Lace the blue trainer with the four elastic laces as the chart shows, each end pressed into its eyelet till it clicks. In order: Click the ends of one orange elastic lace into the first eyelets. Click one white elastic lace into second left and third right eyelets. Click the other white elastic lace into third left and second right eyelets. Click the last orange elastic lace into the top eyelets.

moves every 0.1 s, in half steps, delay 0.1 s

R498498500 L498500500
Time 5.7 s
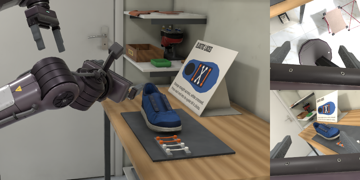C514 R490547474532507595585542468110e398564391 L436540529532590470468481407110e391496616

B504498503
B513492509
B524484517
B535478525
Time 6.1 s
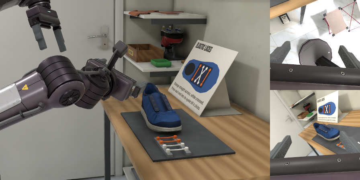C514 R493546476530507595586541470110e402564391 L438540530533590471470481407110e392496616

L508500496 B544474531
B548471533
R500500502 B548471533
B545473531
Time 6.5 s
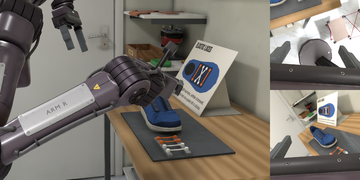C514 R519547484521507598588542478110e431564391 L459540533535590474479481404110e402496615

B537478527
L490498501 B527483520
B516490512
hold
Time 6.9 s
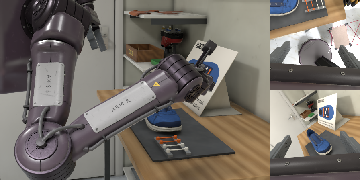C514 R536547493513507599589542485110e458565394 L473540537536590477486480403110e410496614

hold
hold
hold
hold
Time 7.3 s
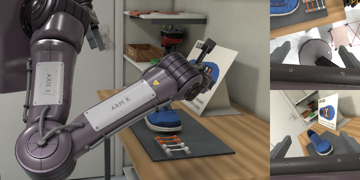C514 R535546493513507599590542485110e460564394 L471540537537590477486481403110e411496614

hold
hold
hold
hold
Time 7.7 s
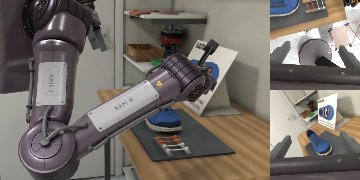C514 R536547493513507599590542485110e461564394 L472540537537590477486481403110e411496614

hold
R500504504496502504460 L504504498500500500460
R500510508492504508460 L508510498502500500460e506494498
R499514514485508513460 L514516497502500498460e502486496
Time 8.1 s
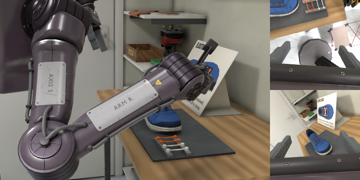C514 R536547494514509599589543483110e461564394 L473541536537590477486481403110e412496614

R499518518481510517460 L518520495502500496500e506486494
R499522520479510521460 L520524493502498496500e512484493
R501526520477510523460 L522528493502498496460e515482491
R501528520475512523461 L524528493504500496460e519484491
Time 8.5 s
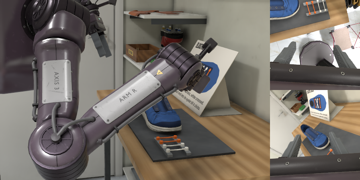C514 R536552498518526595580552470056e465563393 L478546535539590479487483402077e414493613

R499526520475512523500 L524528493504500498460e526494493
R497526522475512523500 L524528493502498498468e531504492
R497526522475512523500 L524528493502500496500
R497526520475512523500 L524528493504500496500
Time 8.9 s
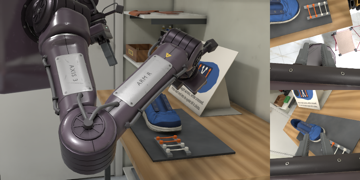C514 R537559503520547586566558453024e478557391 L484553534540590482487486402024e419491611

R497524520475512523500 L524526493
R497522518477512523500 L522526493502498496500
R495522518479510521500 L520524495502498496500
R495520516481508519500e567428516 L518522495502500496500
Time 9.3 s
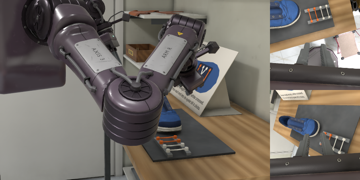C514 R537565507517565574551558437024e496543390 L490559532542589484487488401024e427493608

R497516510481510517500e556462529 L516518497
R496516508483510515500e545508549 L514516497502500498500
R493518514483508517500e545526559 L516520495504500498500
R493522518479508521500e554518573 L522524493504498496500
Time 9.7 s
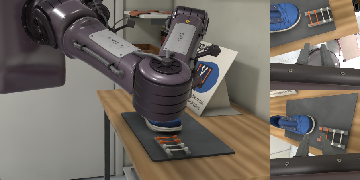C514 R537569510513577563538555426024e508535397 L494563531543589486487490401024e431495607

R495522520475510523500e558504579 L524528493
R495522522475510523500e556482575 L524528495502500498500
R493520522475510523500e552456565 L522528495504500496500
R491520520475512523500e549440561 L522526493
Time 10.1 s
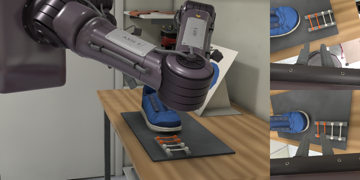C514 R536575514502588547523545414024e520536412 L501570530545589488488493401024e437498604

R493520518475512523500e543436563 L523526491502500496500
R493520518475512523500e534442564 L524526493502500496500
R493520518475512523500e528450570 L524528495504498496500
R493522518475512523500e524456575 L524528493
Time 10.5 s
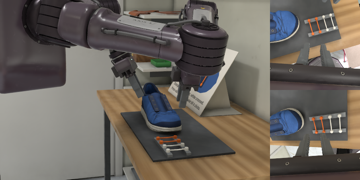C514 R535579518489595530507531405024e529522425 L507576528547588490488496401024e443501601

R493520518475512523500e518456577 L524526493502500496500
R493518520475510523500e511456581 L524526493504500496500e521528487
R491528524477510521500e505466586 L526536493
R490542527479510519500e501482590 L530552496502498498500
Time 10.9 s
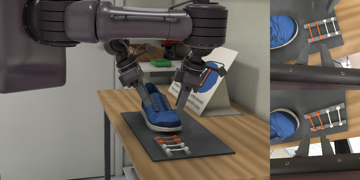C514 R534585522473596513495512401024e533512441 L513583527549587493488499401024e448505597

R490556529483508515500e497492586 L530562500
R490564531490506507500e494500574 L526566501502500498500
R491554526496502504500e493504554 L518556505
R491538516e494500536 L510540503
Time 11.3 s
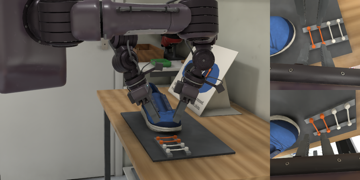C514 R533597529464593504489500401024e532510458 L520597527549587495489500401024e452513593

R494522508e497498522 L504522500
L500506500
hold
L498498500
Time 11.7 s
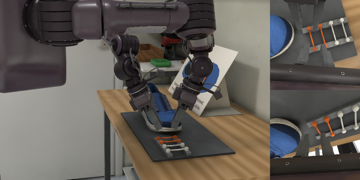C514 R532602531464593504489500401024e532509463 L521602527549587495489500401024e452516593

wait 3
R496496500 L496496500
R494496500
hold
L496498500
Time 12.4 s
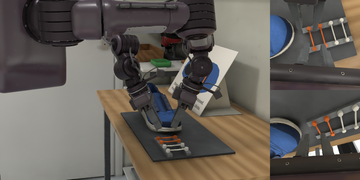C514 R532601531464593504489500401024e532509462 L521601527549587495489500401024e452516593

hold
R498502500 L498502500
R498514498 L500514500
R498526498 L500526500
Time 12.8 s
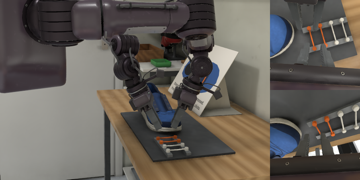C514 R532602531464593504489500401024e532509462 L521602527550587495489500401024e452516593

R500534498500502498500 L498532500498500498500
R500534498 L498532498
R498526500 L498526500
R496518500 L498518500500502500500
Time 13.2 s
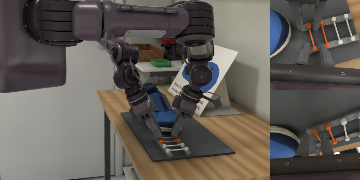C514 R532609531465593504489500401024e531513463 L521609527550586494489500401024e452520592

R498510498 L498510500
hold
hold
R496498500500500500476 L498498500500500500476
hold
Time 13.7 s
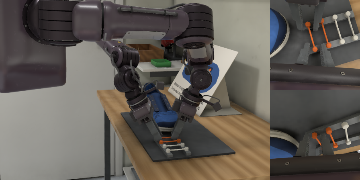C514 R533612530465593504489500401024e531515464 L521611527550586494488500401024e452521592

hold
hold
hold
hold
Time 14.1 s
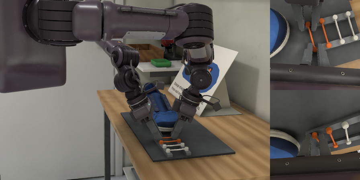C514 R532612530465593504489500401011e531515464 L521611527550587494488500401010e452521592

R498494500 L496494500
R498480500 L496480500
R496462500 L498464500
R498444502 L498444504502498500500
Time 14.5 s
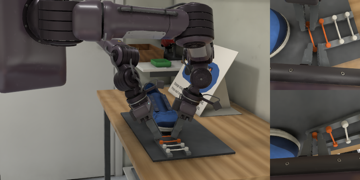C514 R532610531465593504489500401010e531514464 L521609527550586494488500401010e452520592

R497430510504498500500e500454500 L499430512504498500500
R496426532512494503500e495450510 L500428532512496503500
R497432552518492503500 L501434554520492503500
R496446570524488503500 L502448572526488505500
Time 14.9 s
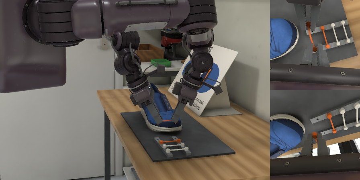C514 R532596534464593508490504401010e532505462 L521596530550587498490504401010e452512594

R497460580530488506500 L503460582530486506500
R497468580530488506500 L503468582530486506500e511456483
R496476574528488504500 L502476578528488504500e509444478
R492498562522492503500 L498498564522492503500e507454480
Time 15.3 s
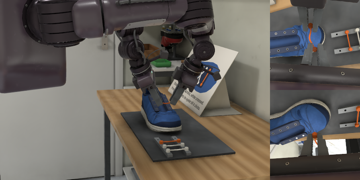C514 R533586551459589522499524403010e530504467 L522586547545587521499524403010e453503591

R493520546514496503500 L495520548514494503500e507480486
R494528530 L496528530e504498494
R495526514 L495526516
R496512504 L496512506
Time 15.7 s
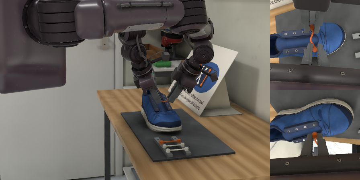C514 R532589561456585530503535406010e528508474 L522589558543584533503535406010e454496588

hold
hold
hold
hold
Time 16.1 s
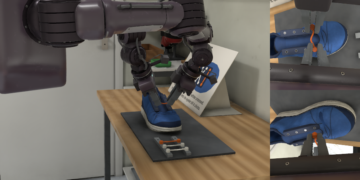C514 R532591562457585530503535406010e528509474 L522591559543584532503535406010e454497589

R498502500 L498500500
R496510502502498500500 L500510502502498500500
R494516504 L500518506
R496516504 L500516504
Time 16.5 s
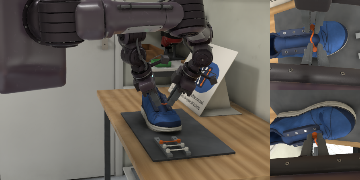C514 R531592562456585530503535406010e528510475 L522592560542584533503535406010e454498589

R496512504500500498500 L498510504
R496512504 L496510504
R496516504 L498516506
R496520506 L496520508
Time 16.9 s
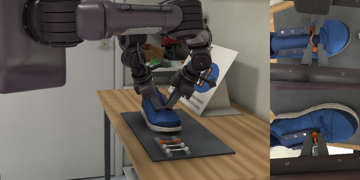C514 R531595563457585531504536407010e528511476 L522594560543584534504536407010e455499589

R496524508 L495524510
L496522508
R496518506 L498518506
hold
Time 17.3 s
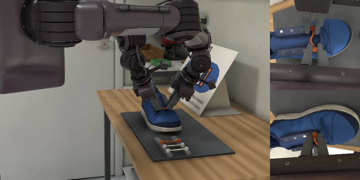C514 R531596564457585531504536407010e527512478 L522596561544583534504536407010e454500589

hold
R498506502 L498506502
R498498498498500500510 L498498498498500502510
R498496498498500500506 L498498498498500502506
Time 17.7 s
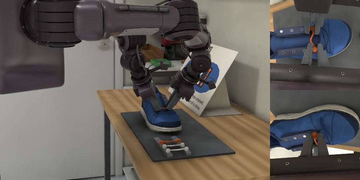C514 R531596564456585531504536407010e527512478 L522596561543584534504536407010e454500589

R498496498 L498498498500500500500
hold
hold
L496498500
